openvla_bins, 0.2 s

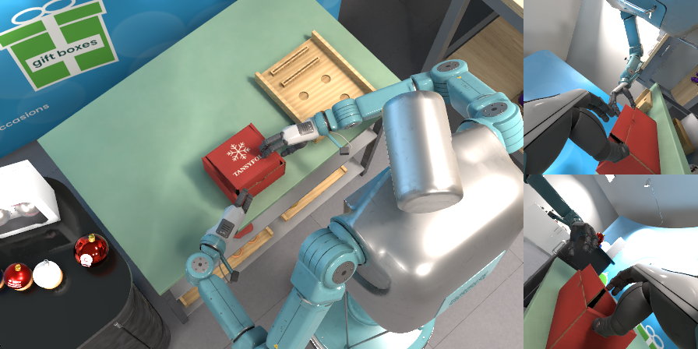R 36 -60 1774, -60 46 66, -75 -2 -66, 56, tips 15 11 124, 24 82 125, 7 83 125. L -54 85 1690, 18 -34 92, -44 81 39, 56, tips 15 -11 124, 21 -82 125, 4 -82 125. Base. Camera 1736, 0 -37 -93

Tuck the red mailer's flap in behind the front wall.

128 129 130 128 128 128 148 128 128 128 128 128 128 128 128 128 128 128 128 128 128 128 149 128 128 128 128 128 128 128 128 128 128 128 128
